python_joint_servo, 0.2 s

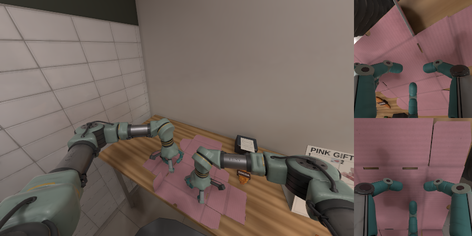R joints 82 4 -105 93 -126 89 102, 430 55 820, 0 0 -100, -79 61 0, 48, tips 0 -31 133, 27 17 134, -28 16 134. L joints 76 47 -86 103 -122 94 110, 479 210 872, -3 -18 -98, 13 98 -18, 46, tips 0 31 133, 27 -16 133, -27 -16 133. Torso joints 369. Base. Camera 110 36 1426, 79 32 -53, 38 -93 0
right.servo_j([1.429, 0.074, -1.831, 1.626, -2.193, 1.559, 1.786])
right.gripper.move(0.048)
right.move_thumb(0.000, -0.031, 0.133)
right.move_index(0.027, 0.017, 0.134)
right.move_middle(-0.028, 0.016, 0.134)
left.servo_j([1.332, 0.825, -1.504, 1.806, -2.122, 1.636, 1.915])
left.gripper.move(0.046)
left.move_thumb(0.000, 0.031, 0.133)
left.move_index(0.027, -0.016, 0.133)
left.move_middle(-0.027, -0.016, 0.133)
torso.move(0.369)
base.move(0.000, 0.000, 0.000)

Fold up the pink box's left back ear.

right.servo_j([1.437, 0.059, -1.823, 1.380, -2.109, 1.530, 1.558])
right.gripper.move(0.047)
right.move_thumb(0.000, -0.031, 0.134)
right.move_index(0.027, 0.016, 0.133)
right.move_middle(-0.027, 0.016, 0.133)
left.servo_j([1.339, 0.758, -1.525, 1.530, -2.090, 1.615, 1.715])
left.move_index(0.027, -0.016, 0.132)
left.move_middle(-0.027, -0.016, 0.132)
